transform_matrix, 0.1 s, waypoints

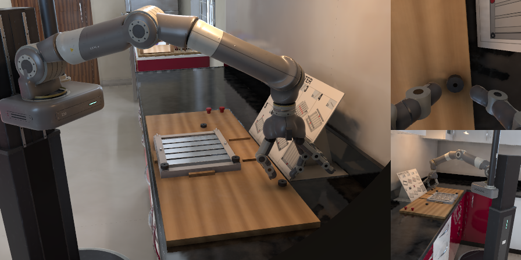R 798 170 64, 3 1 -100, 86 51 3, 35, tips 0 -30 176, 30 124 157, 0 28 178, -30 125 157. Base. Camera 1110 -828 586, -48 80 -36, 86 50 -3
matrix: -0.515 0.857 0.028 0.798 0.857 0.514 0.014 0.170 -0.003 0.031 -1.000 0.064; gripper: 0.035; thumb: 0.000 -0.030 0.176; index: 0.030 0.124 0.157; middle: 0.000 0.028 0.178; ring: -0.030 0.125 0.157
base: 0.000 0.000 0.000

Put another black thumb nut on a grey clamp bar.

matrix: -0.515 0.857 0.030 0.798 0.857 0.515 0.015 0.170 -0.003 0.034 -0.999 0.045; thumb: 0.000 -0.031 0.175; index: 0.030 0.125 0.158; middle: 0.000 0.027 0.178
base: 0.001 0.000 0.000
